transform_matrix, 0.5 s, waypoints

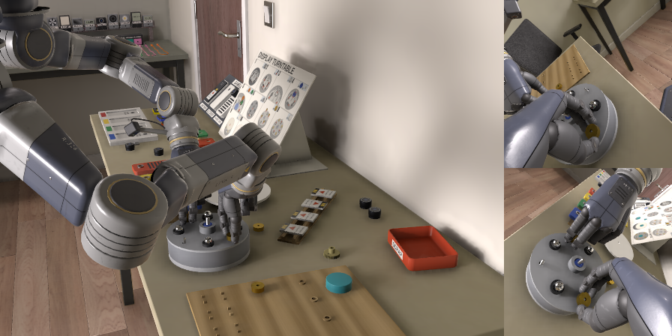R 467 -46 65, 0 0 -100, -10 99 0, 15, tips 15 32 124, 24 63 125, 7 63 125, -10 41 57, -21 41 52. L 383 58 64, 0 1 -100, -11 99 1, 15, tips 15 -32 124, 24 -63 126, 6 -61 125, -10 -41 57, -22 -41 52. Base. Camera 344 -1062 596, 15 92 -36, 99 -17 -2
right matrix: -0.995 -0.101 -0.002 0.467 -0.101 0.995 -0.003 -0.046 0.002 -0.003 -1.000 0.065; gripper: 0.015; thumb: 0.015 0.032 0.124; index: 0.024 0.063 0.125; middle: 0.007 0.063 0.125; ring: -0.010 0.041 0.057; little: -0.021 0.041 0.052
left matrix: -0.994 -0.106 0.002 0.383 -0.106 0.994 0.007 0.058 -0.002 0.006 -1.000 0.064; gripper: 0.015; thumb: 0.015 -0.032 0.124; index: 0.024 -0.063 0.126; middle: 0.006 -0.061 0.125; ring: -0.010 -0.041 0.057; little: -0.022 -0.041 0.052
base: 0.000 0.000 0.000

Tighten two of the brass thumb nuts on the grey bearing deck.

right matrix: -0.716 0.698 -0.005 0.466 0.698 0.716 0.000 -0.047 0.003 -0.003 -1.000 0.064; gripper: 0.000; thumb: 0.016 0.045 0.120; index: 0.023 0.054 0.122; middle: 0.006 0.057 0.122; ring: -0.011 0.043 0.056; little: -0.021 0.041 0.051
left matrix: -0.713 0.701 -0.002 0.383 0.701 0.713 -0.003 0.056 -0.001 -0.004 -1.000 0.065; gripper: 0.001; thumb: 0.016 -0.036 0.122; index: 0.023 -0.056 0.124; middle: 0.006 -0.059 0.124; ring: -0.010 -0.043 0.056; little: -0.022 -0.041 0.051
